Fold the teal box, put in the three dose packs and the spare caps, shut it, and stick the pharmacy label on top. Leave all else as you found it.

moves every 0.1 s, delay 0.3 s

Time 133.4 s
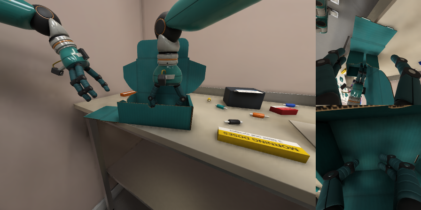C519 R508534337502599511402500521042t500471646i512530647m488529647e556461276 L449517344550587504491501600106t500562646i512440647m488439647e374456284 E522519

R500500499i500495500m500496500 L497500497494489501500t500492500i500512493m500511494
R500500499t500509497i500493498m500493498 L497501496494489501500t500492500i500513486m500512489
R500500499t500501500i500499500m500499500 L497500497494488501500t500491498i500511487m500513486
R500500498i500499500 L496500498494488500500t500491494i500503493m500506491
L497500498494489500500t500491491i500503497m500503494
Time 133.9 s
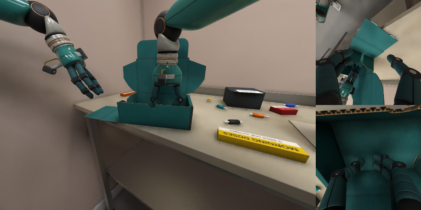C519 R508534337502599511402500520015t500484646i512517647m488516647e556461276 L447517343548588505470511595078t500553646i512459644m488457645e374453282 E522519

R500501499m500501500 L497500497494489501500t500490488m500502498
R500501499 L497500497494489501500t500490494i500501499m500501500
R500500498 L497501497494489501500t500493500i500506498m500506498
R500500498 L497501497494489501500t500502500i500500499m500501499
L497500497494488501500t500500495
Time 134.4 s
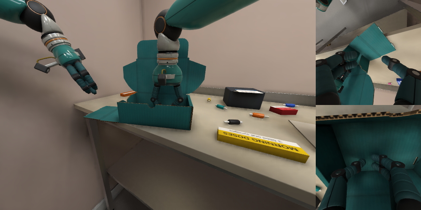C519 R508534336502599511402500520011t500485645i512514647m488514647e557461276 L446517342546589505452520585053t500539639i512469632m488468631e374450281 E522519

R500501499 L497500497494488501500t500499494
R500501498 L497500498495489501500t500497499i500503499m500503499
L497500498495489501500t500501501i500500501m500499501
R500500499 L497501497494488501500t500500499
R500500499 L497501497494489500500i500498501m500498501
